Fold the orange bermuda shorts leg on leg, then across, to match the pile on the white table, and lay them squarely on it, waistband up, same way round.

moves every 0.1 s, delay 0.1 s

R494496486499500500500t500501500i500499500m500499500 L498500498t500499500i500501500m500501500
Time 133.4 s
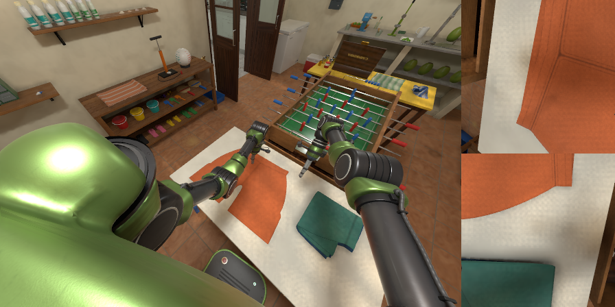C552 R599670365502600505554495584126t500425646i512574647m488574647e577582298 L543693405526588540452548427126t500575645i512426647m488426647e487637321 E532551

R495497485500502499500t500509500i500491500m500491500 L498502497500499499500t500491500i500509500m500509500
R498500486501504498500t500512500i500488500m500488500 L499503494500497499500t500488500i500512500m500512500
R502502489502507497500t500511500i500489500m500489500 L499504491499495498500t500489500i500511500m500511500
R505505489502510497500t500511499i500490499m500490499 L499504489499493498500t500489500i500511500m500511500
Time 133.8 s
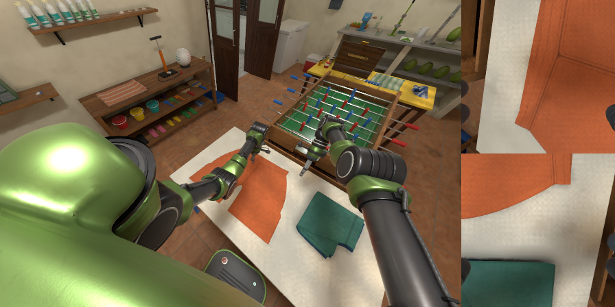C552 R600668367504600508556491582111t500435646i512563647m488563647e578579298 L544694404526588540453548426112t500565646i512436647m488436647e487638320 E532551

R504517481499511498500t500511500i500489500m500489500 L499505487499492497500t500489500i500511500m500511500
R507512487501513497500t500511500i500489500m500489500 L499506485499491497500t500489500i500511500m500511500
R507513487502514496500t500512500i500488500m500488500 L499507484499491497500t500489500i500511500m500511500
R510505493504515495500t500511500i500489500m500489500 L499506483499490497500t500489500i500511500m500511500
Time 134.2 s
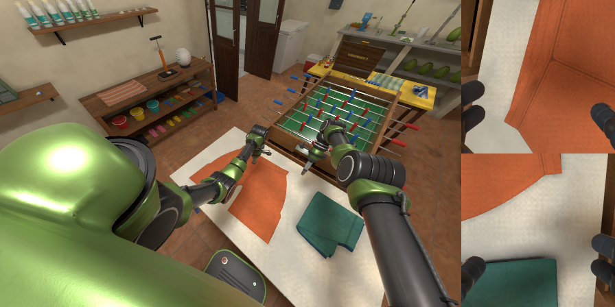C552 R604674365507600507566490574086t500448646i512551647m488551647e579583297 L544695400524588542462548421087t500552646i512449647m488449647e486640318 E532551

R510506491504515495500t500511500i500489500m500489500 L498507481498490497500t500489500i500511500m500511500
R510508490503516496500t500512500i500488500m500488500 L498507480498489497500t500489500i500511500m500511500
R511509490503517496500t500511500i500489500m500489500 L498507478497489497500t500489500i500512500m500512500
R512509490504519496500t500509498i500493499m500493499 L498507477497489497500t500495499i500504499m500504499
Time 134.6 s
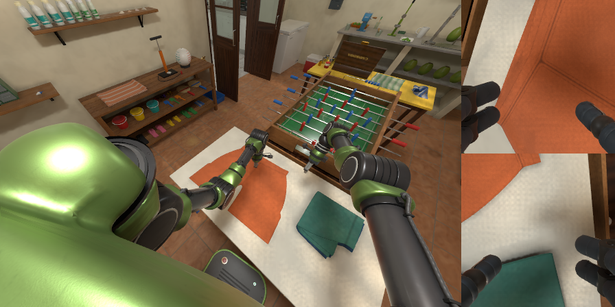C552 R609677366513599508577484561058t500462646i512537647m488537647e581583296 L544697395522588543473548416060t500539646i512462647m488462647e484644313 E532551

R513509489504520496500t500503500i500497500m500497500 L497507475496488496500t500484497i500513498m500513498
R512508488504520497500t500508498i500493499m500493499 L496507474496488496500t500496499i500503499m500503499
R512508487503521497500t500517495i500486497m500486497 L495507473496487497500t500486497i500511498m500511498
R511509487503521498500t500504500i500496500m500496500 L495507472496487497500t500504501i500498501m500498501
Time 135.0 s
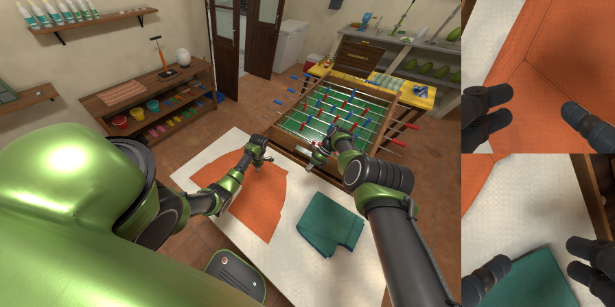C552 R615681365519598508588479542041t500471644i512530646m488530646e584585295 L543699387520589542486545412040t500528644i512471646m488471646e481647308 E532551

R511509486503522498500t500494502i500504501m500504501 L495506471495487497500
R510509485503523498500 L494507469494487497500
R510509483503523499500 L494506467494487497500
R509508483502524500500 L493505466494487498500
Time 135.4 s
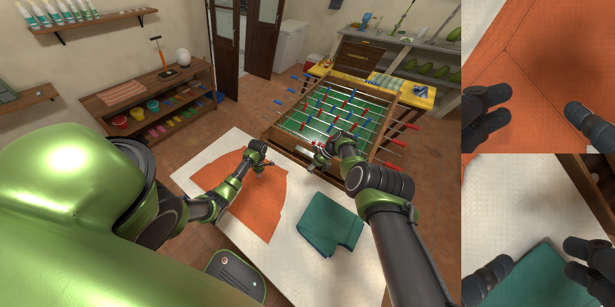C552 R621686364523597505595477519043t500470645i512530646m488530646e586589292 L542701377516590540501540408044t500531645i512470647m488470647e478651302 E532551

R508508483502523500500e512526486 L492505466493487498500
R507509482502523501500t500499500 L492505465493487498500
R506507481502523501500 L492504465492487498500
R505507481502524502500 L491503464492487499500
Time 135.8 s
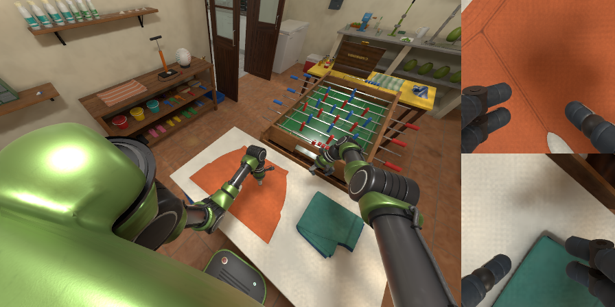C552 R626690362523597501597477493045t500468645i512531647m488531647e589591291 L540703366512593535515533407045t500531645i512470647m488470647e474654295 E532551

R503506482502523503500 L490502464492488499500
R501509479500523504500 L490502464492488499500
R497515473498522506500 L490501464492488499500
R496515474498522506500 L490501464491489500500
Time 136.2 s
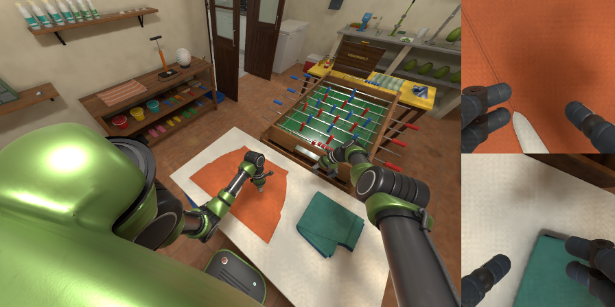C552 R630693360520598497592480467045t500468645i512531647m488531647e593590289 L537704355509595528529525407045t500531645i512470647m488470647e470656288 E532551

R502502485502521504500 L489500465491490500500
R499502483502521505500 L489499466491490500500
R498501483501520505500 L489499467492490500500
R497501484501519505500 L490498467492491500500
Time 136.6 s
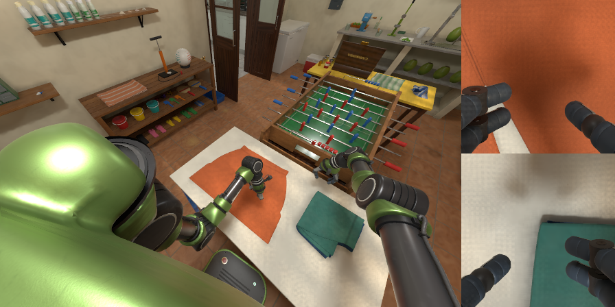C552 R631697357512599493583486446045t500468645i512531647m488531647e595595286 L534703343506598520540516410045t500531645i512470647m488470647e465658282 E532551

R496502484501518505500 L490498469492491501500
R496501484501517505500 L490498469492492501500
R495499485501516506500 L490497472493493501500
R491504481499515507500 L490497472493493501500
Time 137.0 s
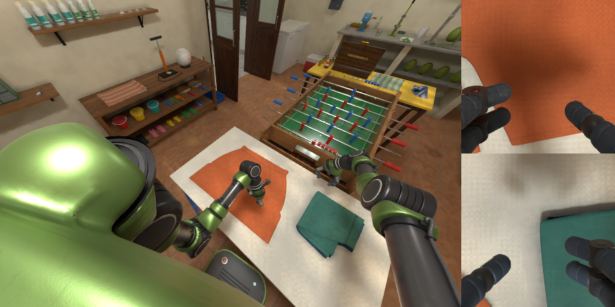C552 R634697357506600494571491430045t500468645i512531647m488531647e597594285 L531702333503599512548509413045t500531645i512470647m488470647e461659277 E532551

R491504482500513507500 L490497475493494501500
R494497488501513505500 L491497476493494501500
R494496488501511505500 L491497478494495501500
R493496488501511504500 L492497479494495501500
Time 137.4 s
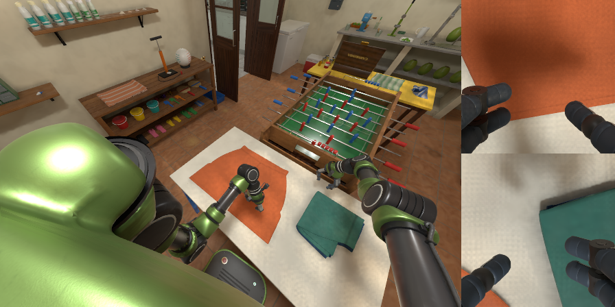C552 R633701354496600492560496420045t500468645i512531647m488531647e599598283 L528701325501600505554503416045t500531645i512470647m488470647e457659273 E532551

R492496488501508503500 L493497485
L495499491
L497500496499499500500
hold
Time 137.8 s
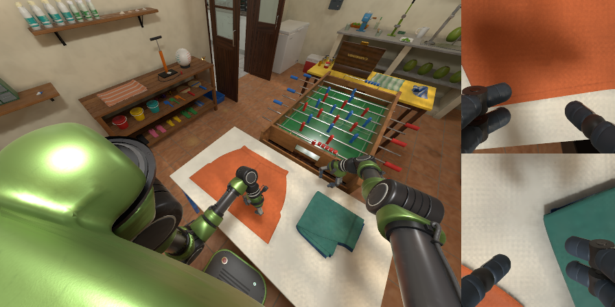C552 R635698356494600496553500415045t500468645i512531647m488531647e600595283 L527700320500600501557500418045t500531645i512470647m488470647e455659271 E532551

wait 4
L497501500
L496502500
hold
hold
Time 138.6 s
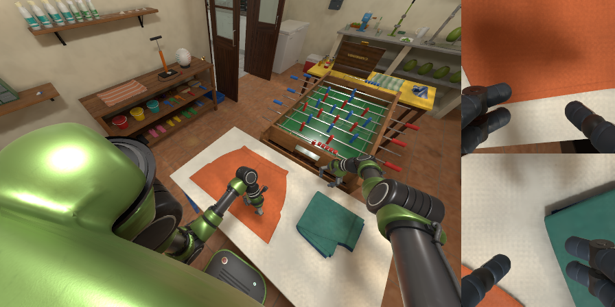C552 R636698356494600496553500415045t500468645i512531647m488531647e600595282 L527700320500600500558500418045t500531645i512470647m488470647e455659271 E532551

hold
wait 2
R483507479496501502500
hold
hold
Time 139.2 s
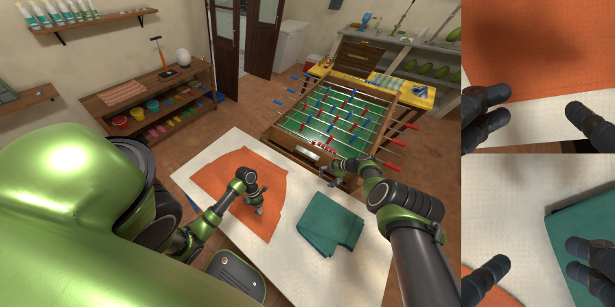C552 R635699356494600496553499415045t500468645i512531647m488531647e600595282 L526700320500600500558500418045t500531645i512470647m488470647e455659270 E532551

hold
R492493491500500499500
hold
hold
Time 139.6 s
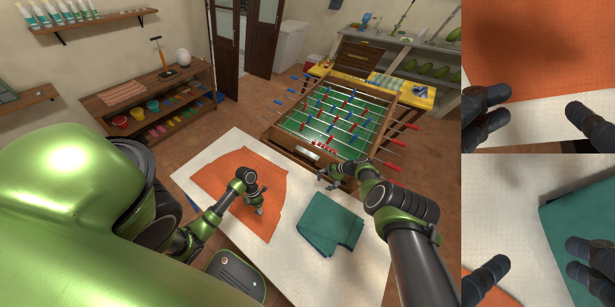C552 R633702353492599492552497415045t500468645i512531647m488531647e600597282 L526700320500600500558500418045t500531645i512470647m488470647e455659270 E532551

hold
R494494493502501499500
R495496496503501497500
R481519476498502501500
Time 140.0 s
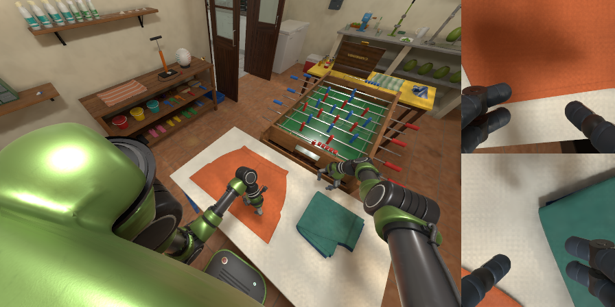C552 R634701354493599493552497415045t500468645i512531647m488531647e600597282 L526700320500600500558500418045t500531645i512470647m488470647e455659270 E532551

R465538455492502504500e498520491 Le509501510
R478520471496502502500e499519491
R496493496503501497500e501516493
R498487499503500498500e501516492
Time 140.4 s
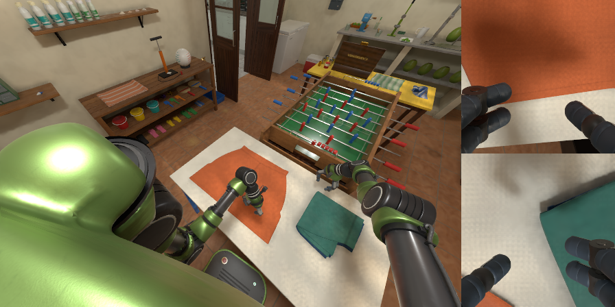C552 R634704355496600496550498413045t500468645i512531647m488531647e599599282 L526701320500600500558500418045t500531645i512470647m488470647e455659270 E532551

Re500520491
R491496490500500500500
hold
hold
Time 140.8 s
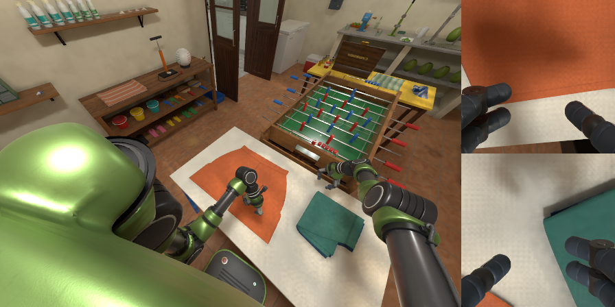C552 R635703355496600496550499414045t500468645i512531647m488531647e599598282 L526700320500600500558500418045t500531645i512470647m488470647e455659270 E532551

hold
hold
R492492491
R492490492501500500500
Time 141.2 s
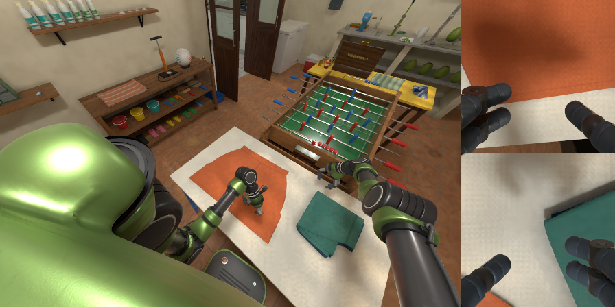C552 R635703356497600497550499413045t500468645i512531647m488531647e599598282 L526700320500600500558500418045t500531645i512470647m488470647e455659270 E532551

R492487493
R468521458488498508500e489554476
R456544444488500510500e476591459
R482499480501501500500e474596456
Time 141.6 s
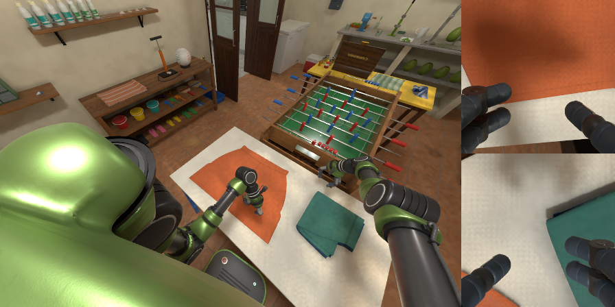C552 R633705353493599492551497414046t500468645i512531647m488531647e600596282 L527700320500600500558500418045t500531645i512470647m488470647e455659270 E532551

R506449511513501492500e482557467
R510434516
R500453502507500495500
R493469491
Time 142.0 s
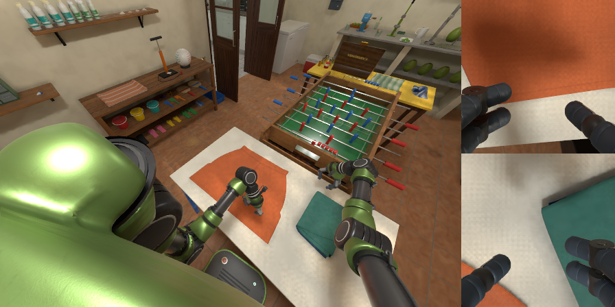C551 R632695354498600500550501414046t500468645i512531647m488531647e589628268 L526700320500600500558500418045t500531645i512470647m488470647e455659271 E532551

R491476486500501498500
R491479485
R491482485
R492487487
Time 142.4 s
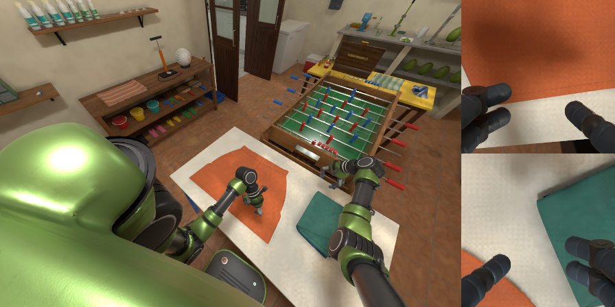C552 R630688349500600501549501413046t500468645i512531647m488531647e585634263 L526700320500600500558500418045t500531645i512470647m488470647e455659270 E532551

R494491491
R496496495499500500500
hold
hold
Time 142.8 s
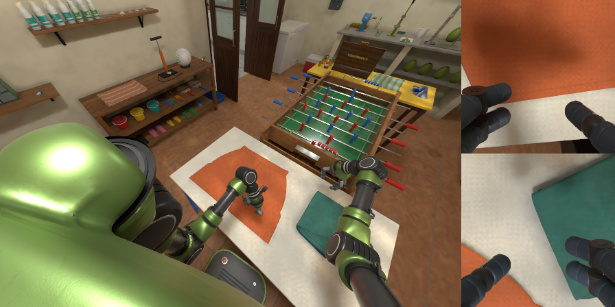C552 R629685347500600500549500413046t500468645i512531647m488531647e584637260 L527700320500600500558500418045t500531645i512470647m488470647e455659271 E532551

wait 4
R497500499
R496500499
hold
R497499499
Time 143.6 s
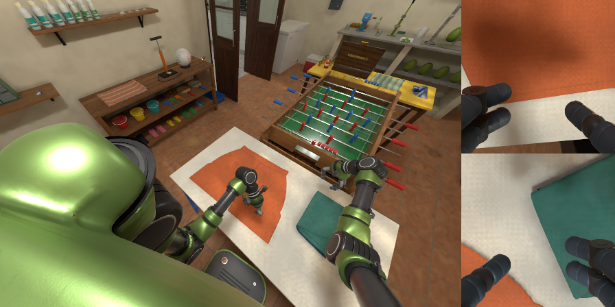C552 R629685347500600500549500413046t500468645i512531647m488531647e583637260 L526700320500600500558500418045t500531645i512470647m488470647e455659271 E532551

hold
hold
B500501501
B503507504
B506517509
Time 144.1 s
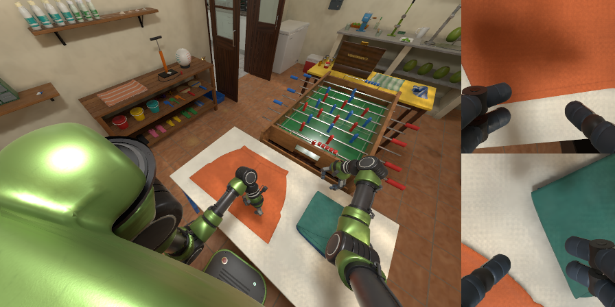C552 R628685347500600500549500413046t500468645i512531647m488531647e583637260 L526700320500600500558500418045t500531645i512470647m488470647e455659271 E532551

B510528515
B513538521
B517547526
B520555529
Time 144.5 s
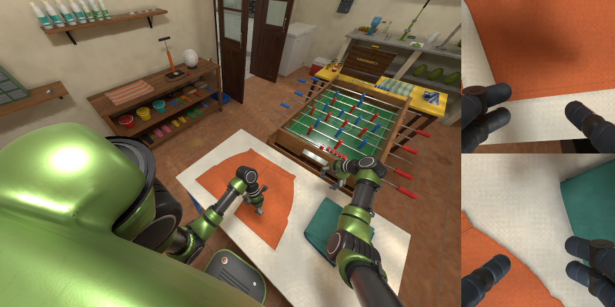C551 R631684349500600500550500413046t500468645i512531647m488531647e589635264 L529700322500600501558500418045t500531645i512470647m488470647e460659275 E532551

L507501501 B522560532
B523564534
B525570533
B525571533
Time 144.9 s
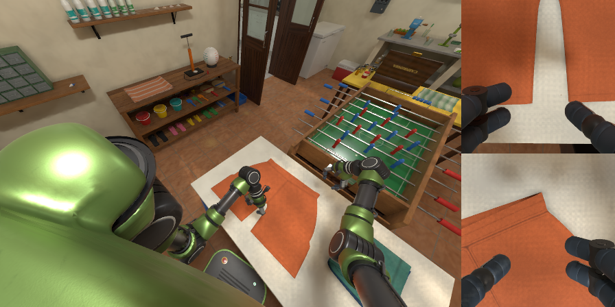C552 R633686344499600499549499413046t500468645i512531647m488531647e589635255 L531701317500600499558500418045t500531645i512470647m488470647e460659266 E532551

B521566536
B518559537
B517553533
B516547527
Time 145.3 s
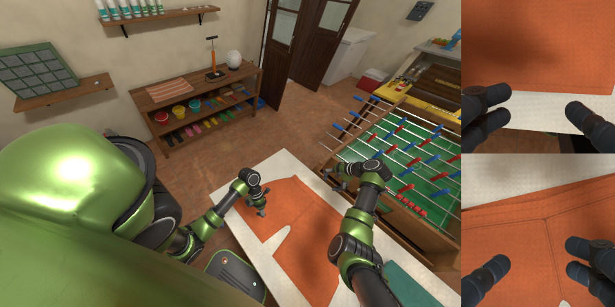C552 R635684343500600500549500413046t500468645i512531647m488531647e594636256 L533700316501600500558500418045t500531645i512470647m488470647e464659268 E532551

B514539522
B511530517
B507520511
B503509505
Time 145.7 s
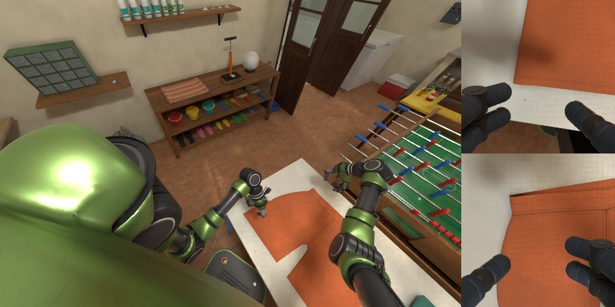C552 R635685342500600499549499413046t500468645i512531647m488531647e592636253 L533700315500600500558500418045t500531645i512470647m488470647e463659265 E532551

hold
hold
hold
hold
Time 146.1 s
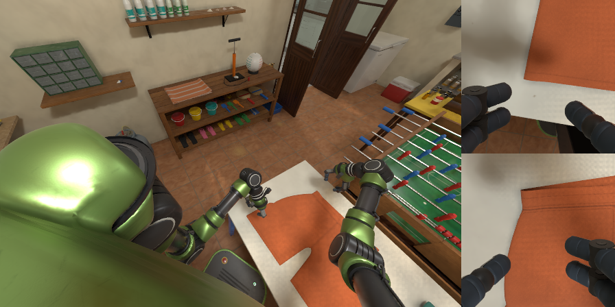C552 R635684343500600500549500413046t500468645i512531647m488531647e592636256 L533700316500600500558500418045t500531645i512470647m488470647e463659268 E532551

hold
hold
hold
hold
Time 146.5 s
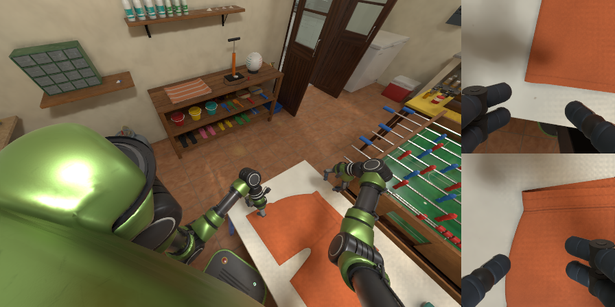C552 R635684343500600499549500413046t500468645i512531647m488531647e592636255 L533700316500600500558500418045t500531645i512470647m488470647e462659267 E532551

hold
hold
hold
hold
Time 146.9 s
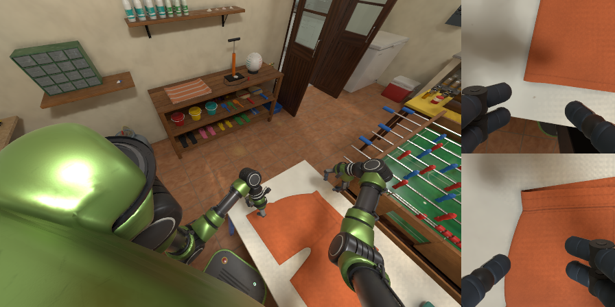C552 R635685343500600500549500413046t500468645i512531647m488531647e592636255 L533700316500600500558500418045t500531645i512470647m488470647e462659267 E532551

E499500
L500500498 E486501
E459504
E425508
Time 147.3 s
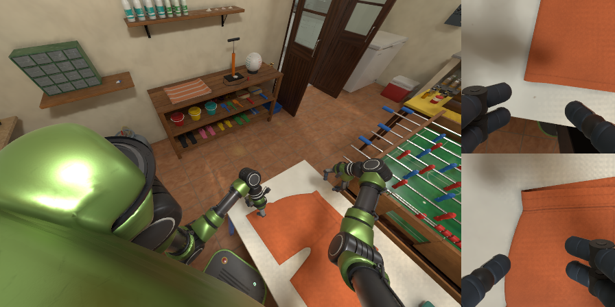C552 R634684344500600500550500414046t500468645i512531647m488531647e592636256 L532700316500600500558500419045t500531645i512470647m488470647e462659267 E532551

R500500498 E392511
E368514
E356515
E360514
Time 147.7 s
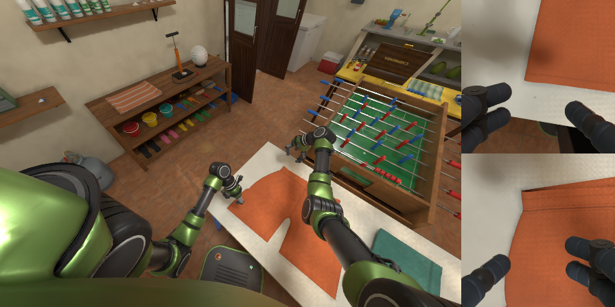C554 R584684385500600500578500438046t500468645i512531647m488531647e577636288 L499699322500600500584500446045t500531645i512470647m488470647e452658251 E510554

E377512
E407509
E444506
hold
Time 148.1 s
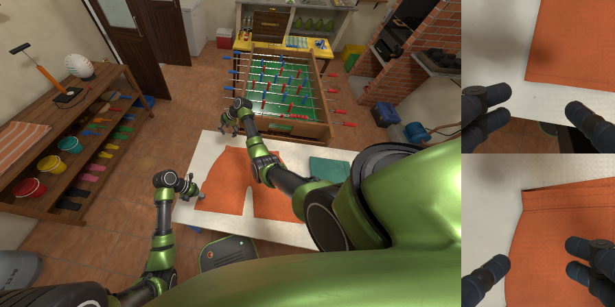C557 R494683407500600500599500487046t500468645i512531647m488531647e538635320 L453698310500600500600500496045t500531645i512470647m488470647e450658224 E480557

hold
hold
hold
hold
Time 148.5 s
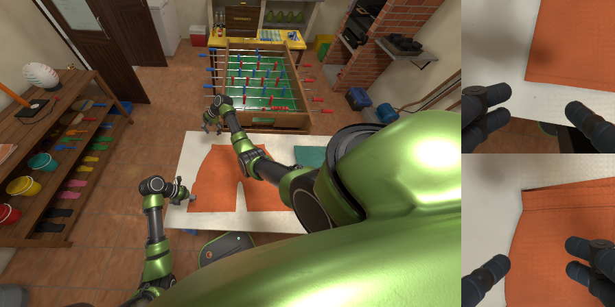C558 R478683406500600500600500496046t500468645i512531647m488531647e529635323 L446698305500600500600500506045t500531645i512470647m488470647e451657220 E474557

hold
R502501499 L502501499
R502505499e492496508 L502505499e498505508
R502513499e492504508 L502513499e498512508
R502522499e492512508 L502523500e498521508
R502530499e492517507 L502531500e498526508
R502533499e493519507 L502534500e498528508
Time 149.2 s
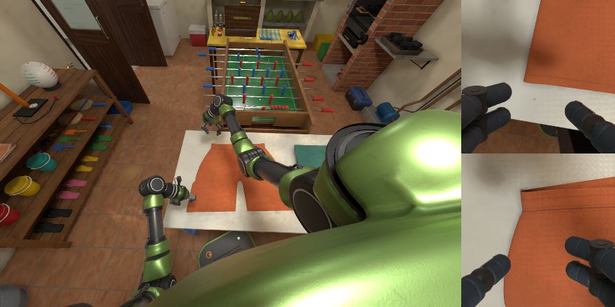C558 R478683406500600500600500496046t500468645i512531647m488531647e529635323 L446699305500600500600500506045t500531645i512470647m488470647e451657220 E474557

R502532499e493520507 L502531500e498528508
R502530498e493520507 L502529499e498528508
R502528498e492519507 L501528499e498528508
R501528498e492519508 L501528499e498527508
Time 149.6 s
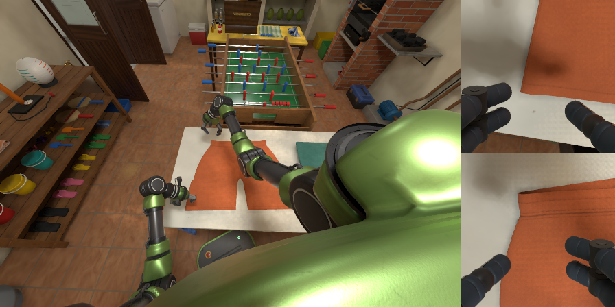C558 R478685406500600500600500496046t500468645i512531647m488531647e529635323 L446700305500600500600500506045t500531645i512470647m488470647e451657219 E474557

R501527499e492518508 L501528500e498527508
R501524499e492518508 L502525500e498527509
R502518499e493516508 L502519500e497525509
hold
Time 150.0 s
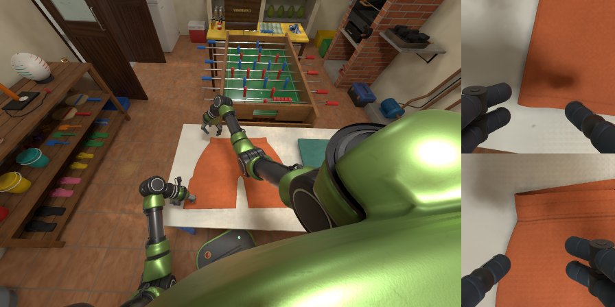C558 R477685406500600500600500496046t500468645i512531647m488531647e529635323 L446700305500600500600500506045t500531645i512470647m488470647e451657220 E474557

hold
hold
hold
hold
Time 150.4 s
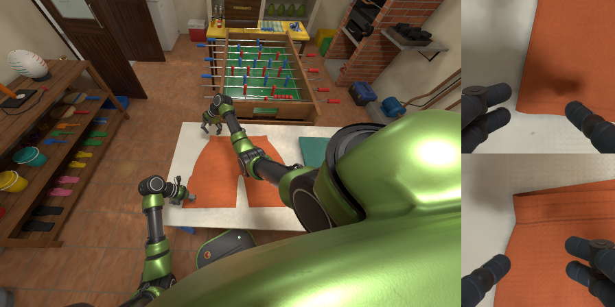C558 R477683406500600500600500496046t500468645i512531647m488531647e529635323 L446698305500600500600500506045t500531645i512470647m488470647e450657220 E474557

R502505501
R502510502 L503502500
R502514504 L503503500
R502517504 L504504499
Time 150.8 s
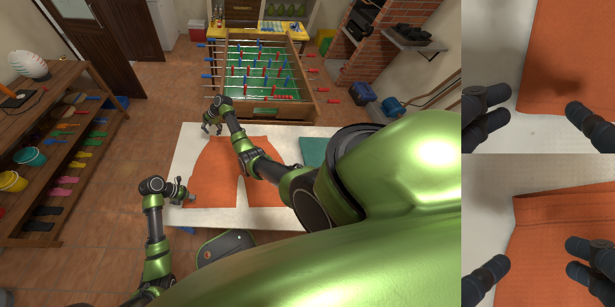C558 R477684406500600500600500496046t500468645i512531647m488531647e529634324 L446698305500600500600500506045t500531645i512470647m488470647e450657220 E474557

R502519505 L504505499
R502521504 L504505499500501500500
R503521504 L504506499
R503521505 L504506499
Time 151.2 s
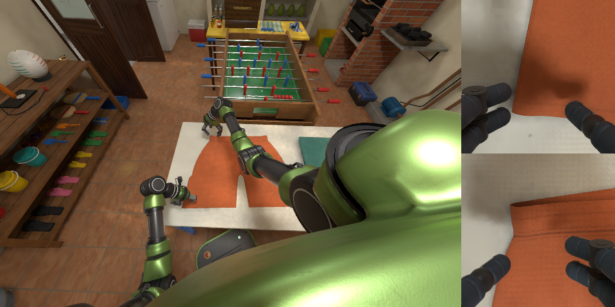C558 R478691408500600499600500496046t500468645i512531647m488531647e529633325 L447700305500600500600500505045t500531645i512470647m488470647e450657220 E474557

R503520505 L504506499
R502520504 L504506500
R502519502 L503506500
R502517501 L503507500500501500500
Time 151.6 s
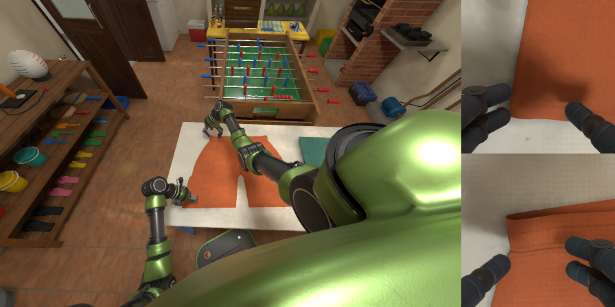C558 R478697410500600499600500496046t500468645i512531647m488531647e528631328 L448702305500600500600500505045t500531645i512470647m488470647e451657219 E474557

R502515500 L502507499
R502513499501501500500 L502507499
R502511498 L502506499
R502510498 L502506500
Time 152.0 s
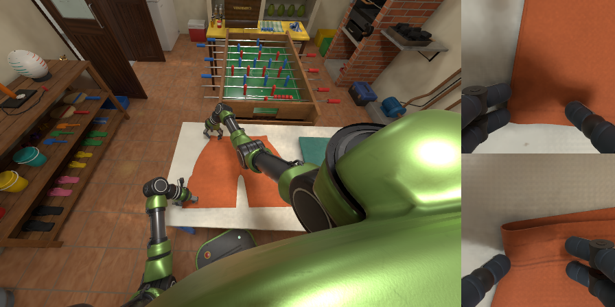C558 R478702411500600500600500496046t500468645i512531647m488531647e528629329 L448704305500600500600500504045t500531645i512470647m488470647e451657219 E474557

R502508498500500501500 L502506500
R502507498 L502506500
R502505498 L501505500
R502504497 L501504499
